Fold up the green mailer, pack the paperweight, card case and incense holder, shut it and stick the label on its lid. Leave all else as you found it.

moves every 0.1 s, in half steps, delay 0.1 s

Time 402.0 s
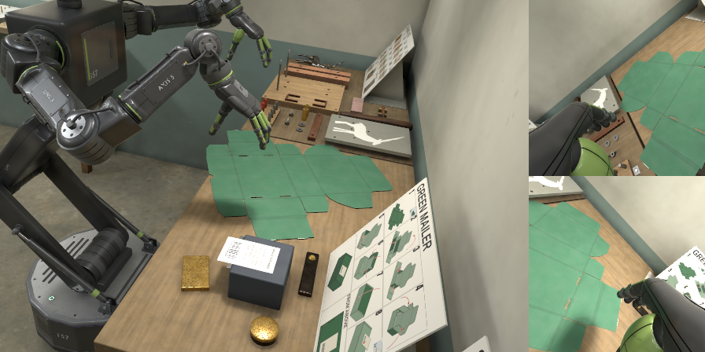C533 R495617473490599500599510499096t515488623i521606624m504606625r487607622l472604602e421608440 L496606580500600500403500523096t515512623i521394624m504394625r487393622l472396602e455591652

R502502501 L498502499
R526520502 L509530494500492503500
R553544502 L524562488499482504500
R568556502 L531576485499476504500
R571558505500500500500 L531578485501476506500
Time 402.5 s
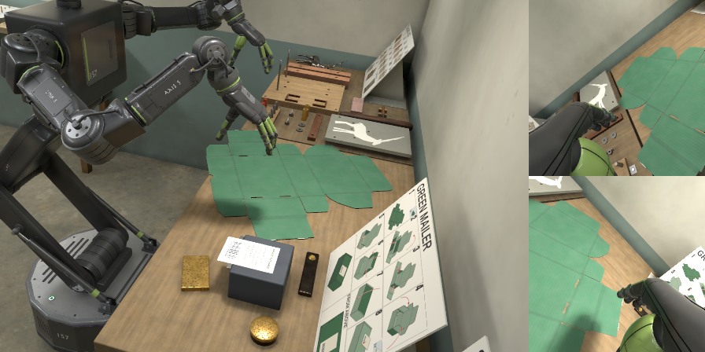C533 R501622473490599500599510499096t515488623i521606624m504606625r487607622l472604602e424609443 L498613578498600500401498517096t515512623i521394624m504394625r487393622l472396602e457594651

R568558505 L529578484501476506500
R566558504 L528578486499476504500
R568556502 L527576487500478503500
R569556504 L528576486500478503500
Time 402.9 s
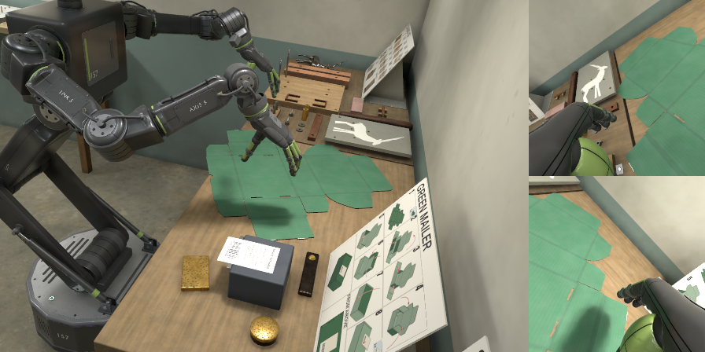C533 R519637474488599500599512499096t515488623i521606624m504606625r487607622l472604602e433612454 L506633574493600499400493496096t515512623i521394624m504394625r487393622l472396602e460603644

R569556504 L528576486501476506500e514528468
R566552504 L527572487501478506500e513526465
R542534504 L517546490500486503500e508520476
Le503510490
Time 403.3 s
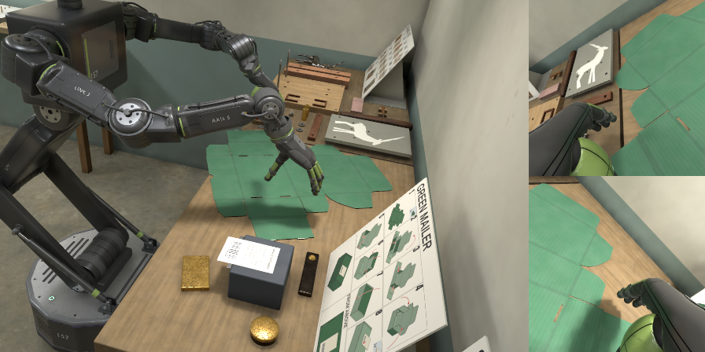C533 R532648474488599501599512499096t515488623i521606624m504606625r487607622l472604602e439609466 L512647572490599498402490482096t515512623i521394624m504394625r487393622l472396602e463608638

L496498499
R495496496
hold
L500498500
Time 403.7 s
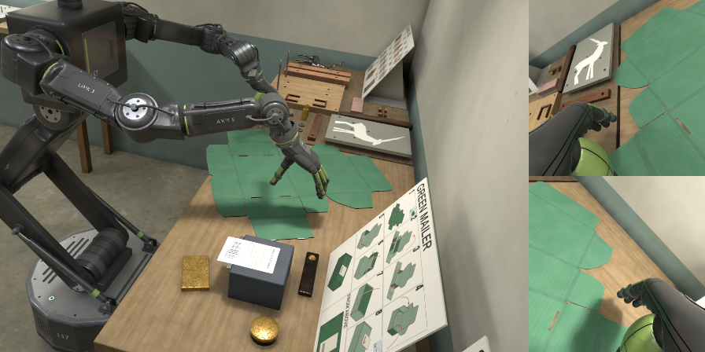C533 R534650474489599500599511499096t515488623i521606624m504606625r487607622l472604602e440608468 L513650571490599498403489479096t515512623i521394624m504394625r487393622l472396602e463609637

hold
hold
hold
R494498501 L496494499
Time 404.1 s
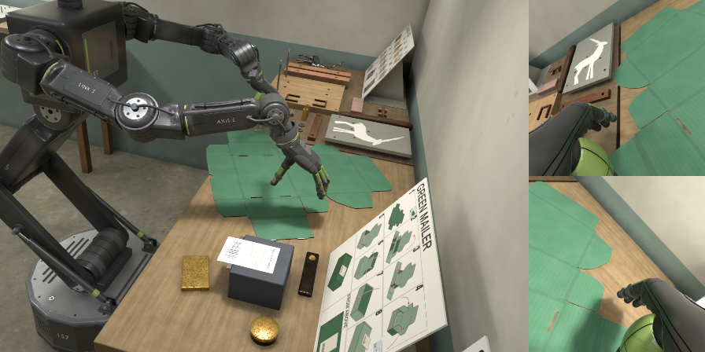C533 R535650475489599500599511499096t515488623i521606624m504606625r487607622l472604602e440608468 L513650571489599498403489480096t515512623i521394624m504394625r487393622l472396602e463609637

R494498501
L498496499
hold
hold
R498528496 L498528496
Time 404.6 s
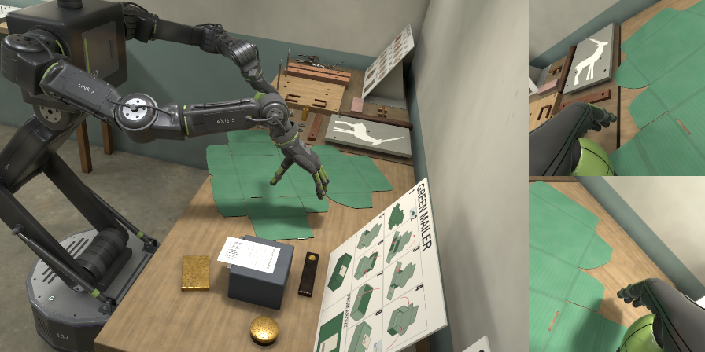C533 R534650475489599500599511499096t515488623i521606624m504606625r487607622l472604602e440609468 L513649571489599498403489479096t515512623i521394624m504394625r487393622l472396602e463609637

R500558493 L499560494498498499500
R501564496 L499566494
R501550498 L500554497e496520495
R497538498 L497540498e498512496
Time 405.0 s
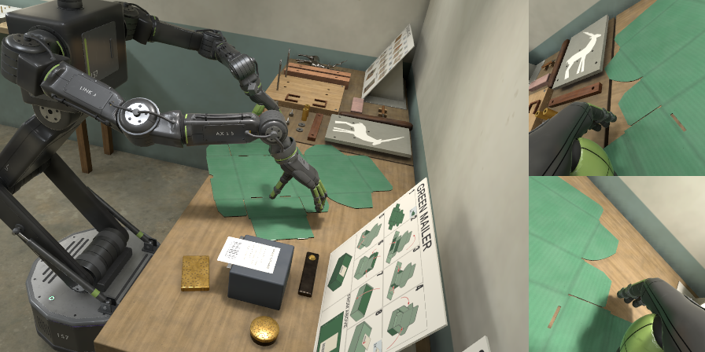C533 R535663474489599500599511499096t515488623i521606624m504606625r487607622l472604602e440613470 L513662570490599497403489479096t515512623i521394624m504394625r487393622l472396602e462615637

R496526499 L496526499
R494514501 L496512499
hold
hold
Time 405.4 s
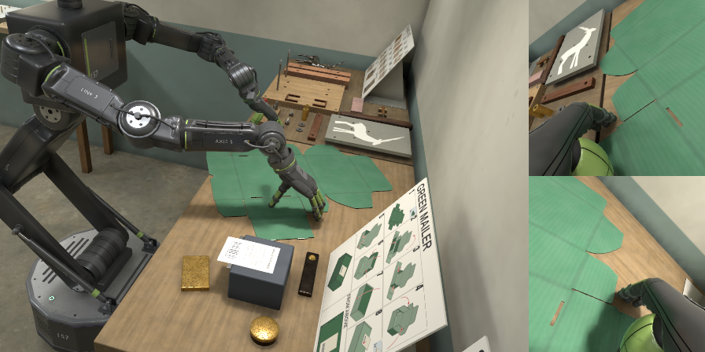C533 R535667474489599500599511499096t515488623i521606624m504606625r487607622l472604602e440614471 L513666570490599497403490479096t515512623i521394624m504394625r487393622l472396602e461616636

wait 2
R496498499 L497500500
R496500499 L497502500
R496502499 L498504499
R497502500
hold
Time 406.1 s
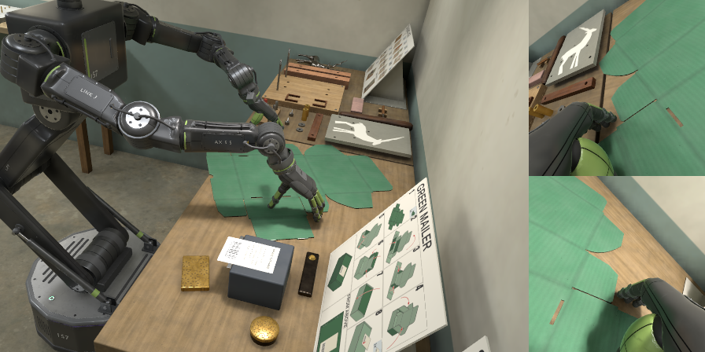C533 R535667473489599500599511499096t515488623i521606624m504606625r487607622l472604602e440615471 L513666570491600497403490479096t515512623i521394624m504394625r487393622l472396602e461616636

hold
R496500499 L496502499
R482500497 L482502497m500499500
R465500494 L469502495
R445502490502504501500 L472502497502508501500m500502501
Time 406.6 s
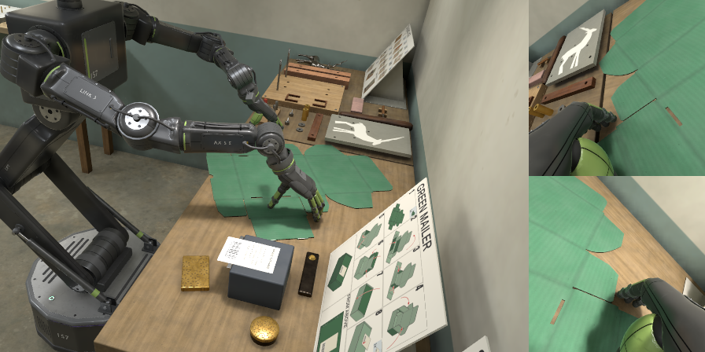C533 R533667473490599500599510499096t515488623i521606624m504607625r487607622l472604602e437618466 L511667570491600497403490479096t515512623i521394624m504391624r487393622l472396602e461617637

R431502489502508501500 L483502503500514503500
R428502490502508501500 L489500505499516502500m500504501
R432502492500508503500m500498501 L491502506499518502500m500505502
R435502494500508503500m500497501 L494502505500518503500m500505501
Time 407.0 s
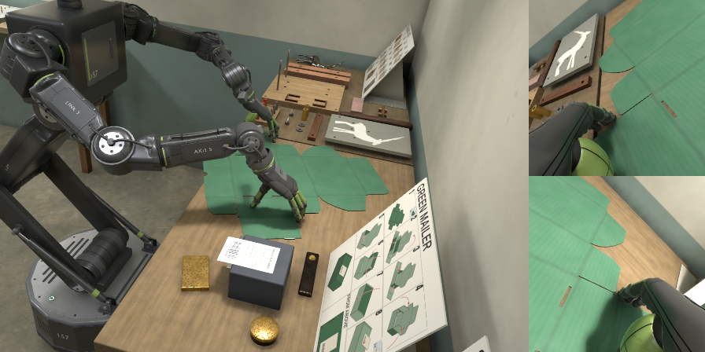C533 R521667472491600501599509495096t515488623i521606624m504608625r487607622l472604602e428626456 L508667570491600499401491486096t515512623i521394624m504391625r487393622l472396602e459617640

R435502497500508503500 L495502504500516503500
R434504496500508503500m500496501 L493504502499516502500m501505501
R434504496500508503500 L492502501499518502500
R432504498502510504500m500495501 L493502500500518503500m502504501
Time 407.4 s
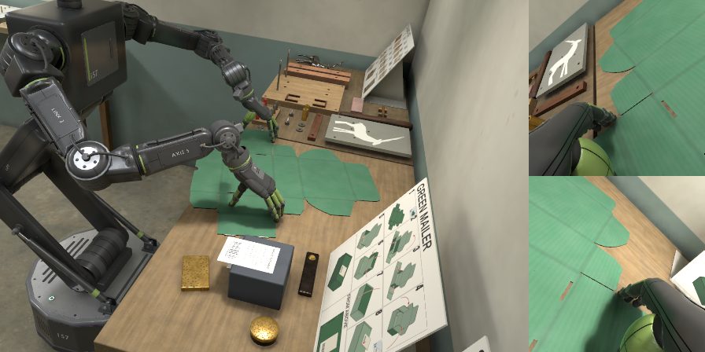C533 R508667471491600501599509489096t515488623i521606624m504608625r487607622l472604602e417631447 L508667571491600500400491499096t515512623i521394624m503393625r487393622l472396602e458616643

R431504499501510506500 L493504500500518503500m501504501
R431504499499508504500 L494504498499518502500
R433504500500508503500m499495501 L492502497499518502500m501503501
R433504503502508504500 L491502496499518504500m502502501
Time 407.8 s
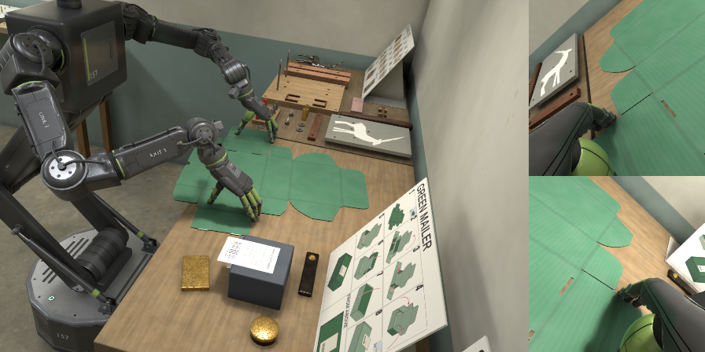C533 R492667471492600501598509482096t515488623i521606624m505607625r487607622l472604602e404634439 L507667572492600501401491513096t515512623i521394624m503395625r487393622l472396602e456615646

R436504503501508506500 L492502497499516504500
R459504502m499495501 L494504498500510503500
L495504496m501501500
R496504499502502504500 Lm501501500
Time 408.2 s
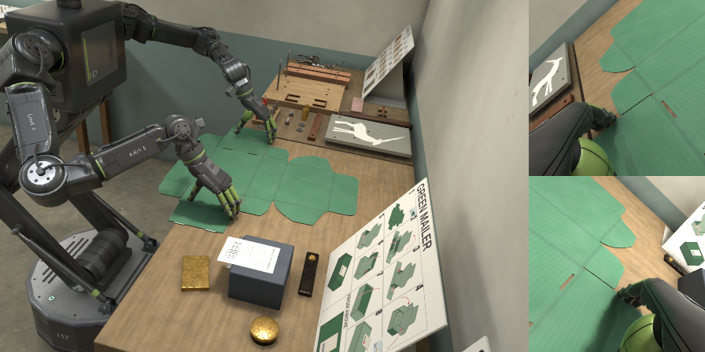C533 R482667472491600502597509478096t515488623i521606624m504607625r487607622l472604602e399635437 L506667571491600502403491522096t515512623i521394624m504395626r487393622l472396602e456615647

hold
Rm500496501 Lm501500501
R496502499 L498500499
R502484497 L513490499494500505500m501499500
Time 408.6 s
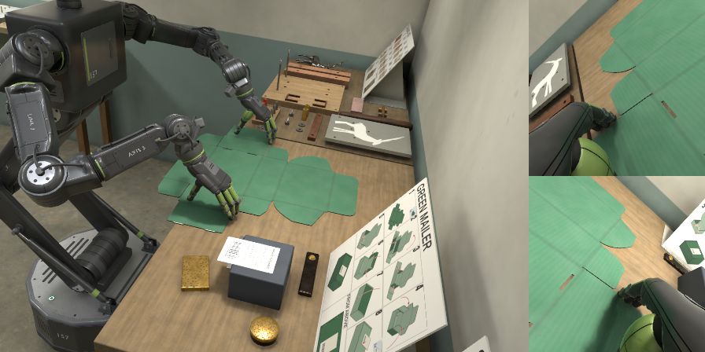C533 R482667472491600503597509477096t515488623i521606624m504606625r487607622l472604602e399635437 L506667571491600502403491522096t515512623i521394624m504395626r487393622l472396602e456615646

R507464500499498502500 L529476501486500509500
R503456527499494492500m501500500 L542462511475498514500
R490460555499488484500m500503499 L547458520464496518500m499499500
R483474574499482477500 L549460521459494519500
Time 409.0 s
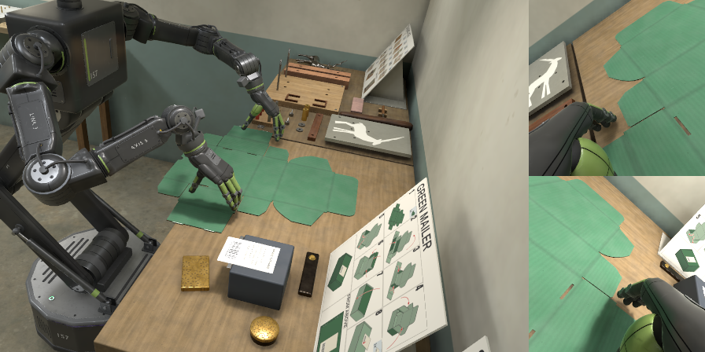C533 R483661475494600502598506480096t515488623i521606624m504603626r487607622l472604602e401633437 L513661572482598488404485523096t515512623i521394624m505394625r487393622l472396602e456613647

R485488585499480474500m500502500 L549466514457492518500
R485494588500478473500m500501500 L552478501460490518500
R486494587500478473500 L553492489461488519500
R486494587500478473500e502526521 L552498483461488519500
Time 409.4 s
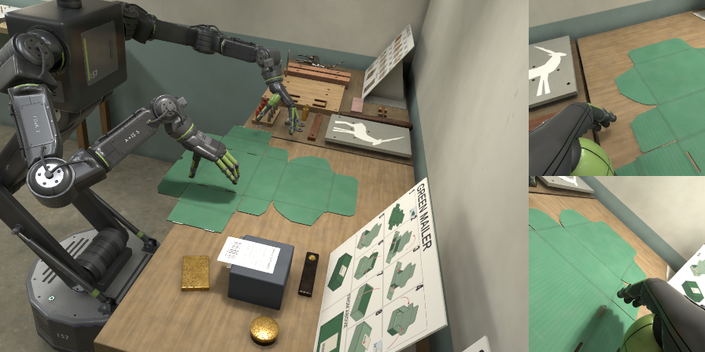C533 R481658496516599501599484498096t515488623i521606624m504606625r487607622l472604602e400640441 L526655572469583454405477522096t515512623i521394624m504394626r487393622l472396602e456615646

R486494587500478473500e502526524 L550498482460488518500
R486496584500480473500e499530529 L550496482460488518500
R487502575501480476500 L551496485461486519500
R493514560501484481500 L552498483460486520500
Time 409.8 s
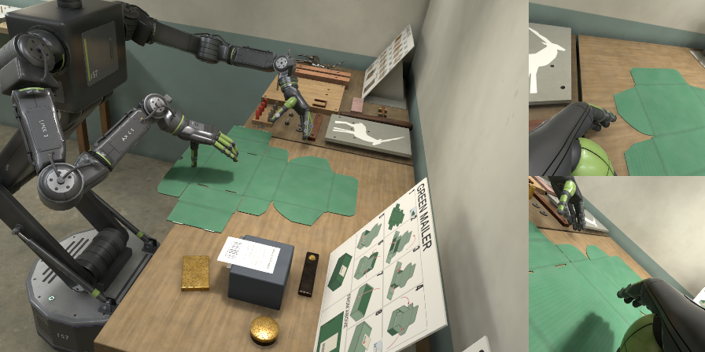C533 R479657513533594504594467512096t515488623i521606624m504606625r487607622l472604602e401644446 L536653568464564432407471522096t515512623i521394624m504394626r487393622l472396602e460619638

R498524543502488487500 L546500484464488518500
R499524522 L525500489479492512500
R499522504501498498500
R498518499
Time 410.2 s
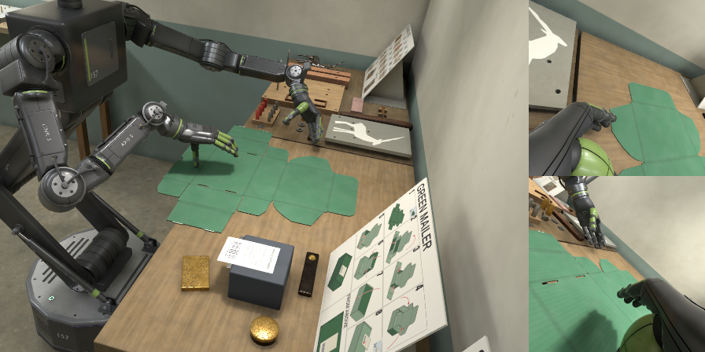C533 R479662521540591508590459518096t515488623i521606624m504606625r487607622l472604602e399649450 L545653564463543418409465523096t515512623i521394624m504394626r487393622l472396602e465620623

R496518499 L497498500501500498500
R498522499
R498522499 L496498495497500500500
R498512499 L491500478489496502500
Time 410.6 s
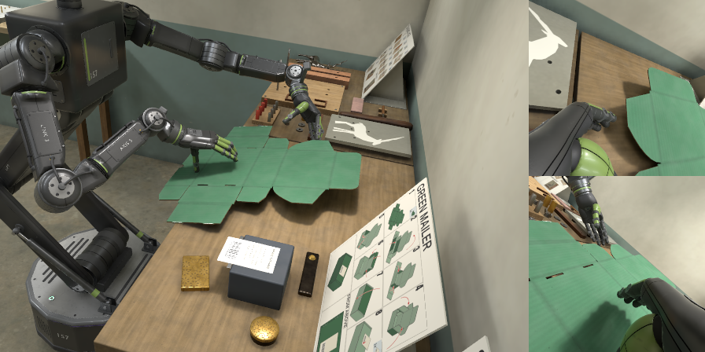C533 R479666521540591508589459519096t515488623i521606624m504606625r487607622l472604602e396650450 L545652565463543418409466523096t515512623i521394624m504394626r487393622l472396602e465620623

R498504499 L484502458479492505500
Rt501499500 L482500450475490507500
L483500448474488505500
L482502447474488505500e481536499
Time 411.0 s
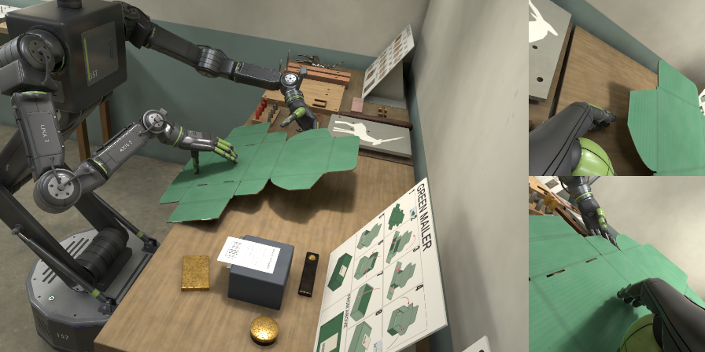C533 R479667521540591508590460519096t515488623i521606624m504606625r487607622l472604602e396651450 L542652554468526409409466523096t515512623i521394624m504394626r487393622l472396602e461628623

L481502449474490505500e482534494
L482502450474490505500
R497502498499500502500t500499500 L483502453475490507500
R495500496498500513500 L484496471485494504500
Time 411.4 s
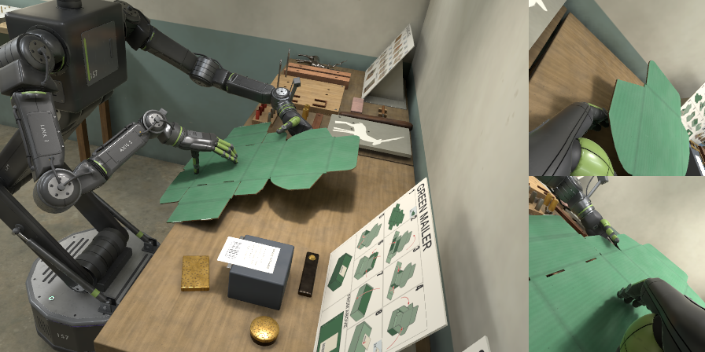C533 R479667521539592508590460519096t515488623i521606624m504606625r487607622l472604602e396651450 L538653543474506404409466523096t515512623i521394624m504394626r487393622l472396602e457636621

R492500494494500525500 L487492491
R492498494492500531500 L490490503
R491498496494500532500e548474503 L489490505
R489498495492500534500t500501500 L489488502
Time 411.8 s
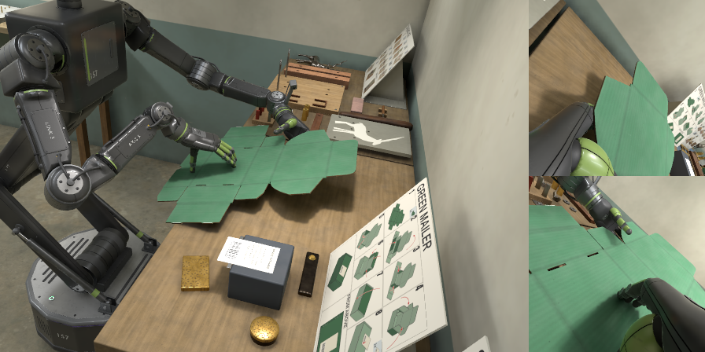C533 R477668520521598504596478520096t515487623i521606624m504608625r487607622l472604602e402648451 L536651542475504403409466523096t515512623i521394624m504394626r487393622l472396602e455638623

R488500493492500534500 L490488500
R489502492494500535500m500495501 L492488501
R489506492492500534500m499492502 L492490501
R491508496495500524500m499489503 L493492500
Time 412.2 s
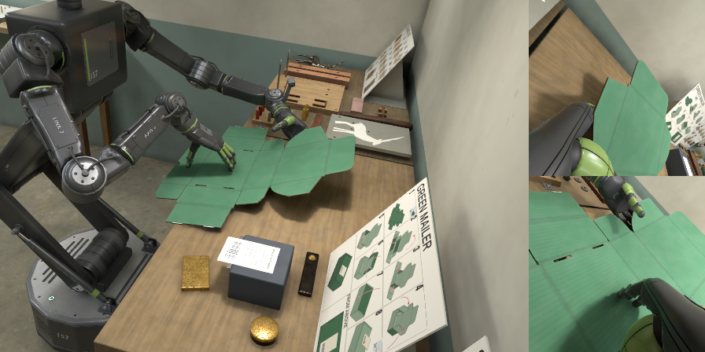C533 R475667518498600499598502520096t516488623i521606624m505614623r487607622l472604602e411643452 L535650542475504403409466523096t515512623i521394624m504394626r487393622l472396602e454638625

Rm499487504 L496494499
Rm499485504
Rm500484504
R494510495m500484503
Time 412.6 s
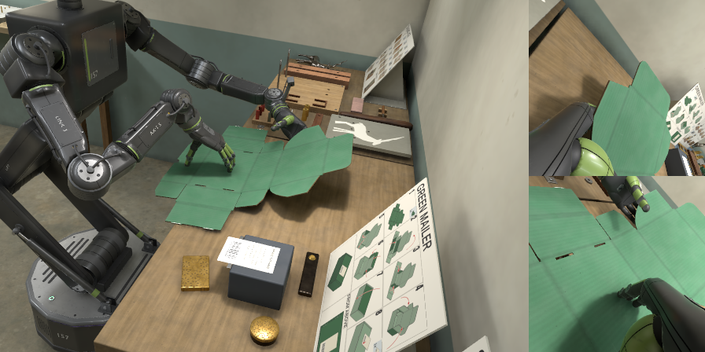C533 R475667518493600498598507521096t515488623i521606624m504611624r487607622l472604602e414642454 L534649542474504403409466523096t515512623i521394624m504394626r487393622l472396602e454638626

hold
R494512498
R494516498
R494518498m500493502 Li501501501
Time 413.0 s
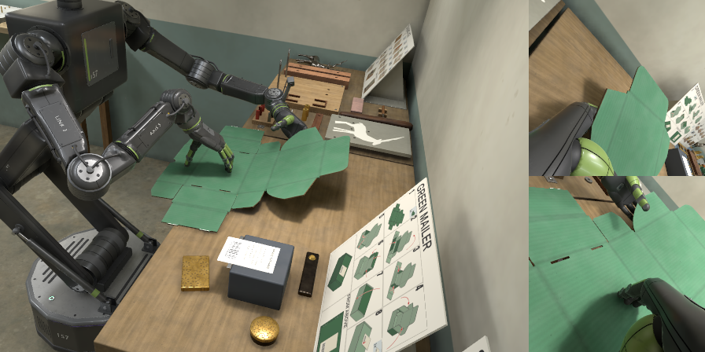C533 R475667518493600498598507520096t515488623i521606624m504603625r487607622l472604602e414642454 L534649542474504403409466523096t515512623i521394624m504394626r487393622l472396602e454638626

R492518497m500494502
Rm500495502
Li501500500
R494516498m500496502
hold
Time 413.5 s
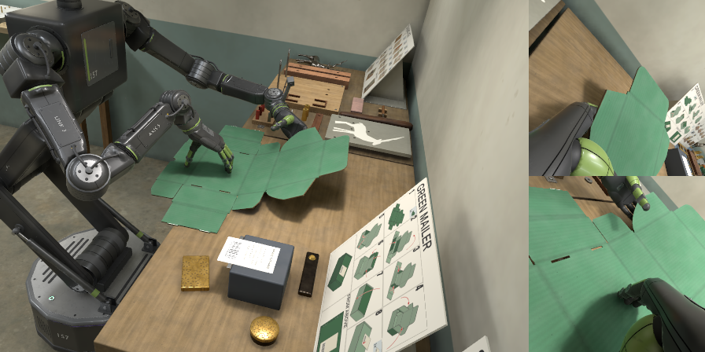C533 R474667518494600498598507520096t516488623i521606624m504604625r487607622l472604602e413642453 L534649542474504403409466523096t515512623i521394624m504394626r487393622l472396602e454638626

Rm500497502
R494518498
R494520498m501498502 Li501501500
Rm501499502
Rm501500502
Li501502501
Rm500501501 Li501504502
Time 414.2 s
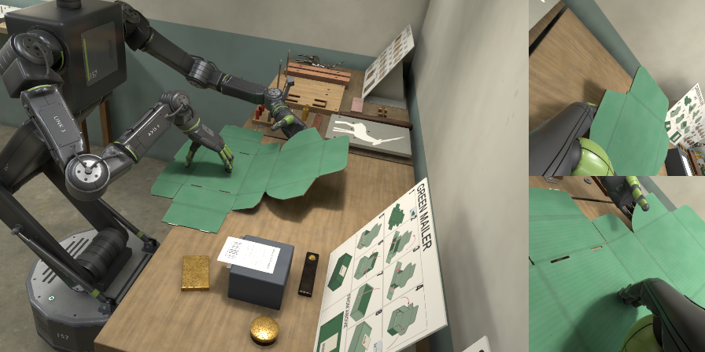C533 R475667518495600498598506520096t516488623i521606624m504603626r487607622l472604602e413642453 L534649542474504403409466523096t515512623i521394624m504394626r487393622l472396602e454638626

R494522498 L476492499501504496500
Rm500502501 L444484501500512490500i500504501
Rm500503501 L428482507499516484500
Rm500504501 L428484510497518480500
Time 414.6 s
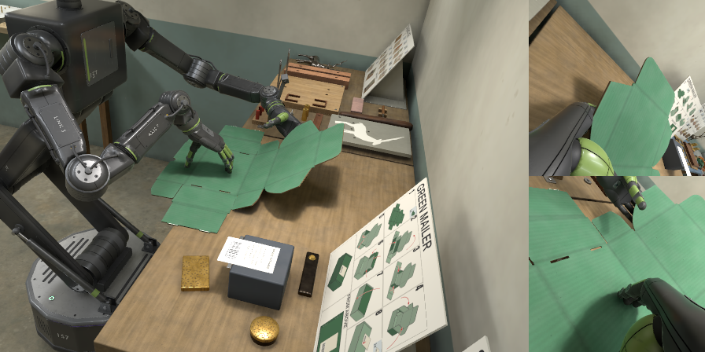C533 R475667518495600498598506520096t516488623i521606624m504603625r487607622l472604602e413642453 L524647543468505405408472529096t515512623i522396625m504394626r487393622l472396602e450640632

R494520498m500504501 L435486512497520478500
Rm501505501 L439488515497522473500i500504501
L440490518500518473500i499506502e474504533
Rm500506501 L433492518503512475500i499507502
